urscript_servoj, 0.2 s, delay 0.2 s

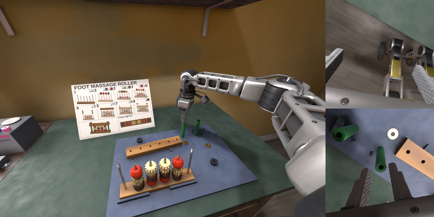R joints 94 58 -95 81 -88 89 -13, 497 -375 869, 0 0 -100, -58 82 0, 29. L joints 110 74 -77 129 -64 111 -119, 289 281 1016, 0 0 -100, 0 -100 0, 110. Torso joints 320. Base. Camera 119 -43 1217, 76 -41 -51, -48 -88 0
servoj([1.6361, 1.0171, -1.6552, 1.4051, -1.5311, 1.5484, -0.2297]) # right
rq_move(187) # right
servoj([1.9260, 1.2915, -1.3402, 2.2488, -1.1118, 1.9386, -2.0849]) # left
rq_move(0) # left
set_torso([0.320])
set_base([0.000, 0.000, 0.0000])

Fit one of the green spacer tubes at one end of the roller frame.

servoj([1.5533, 1.0183, -1.6718, 1.4123, -1.5599, 1.4547, -0.2204]) # right
set_base([0.000, 0.000, -0.0002])
